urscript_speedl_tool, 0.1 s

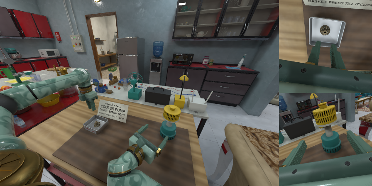R 76 372 301, 66 6 75, 75 0 -66, 98. L -304 364 481, 2 100 0, 87 -1 -49, 24. Base. Head 35 28. Camera 528, 0 47 88, 100 0 0

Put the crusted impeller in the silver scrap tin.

halt
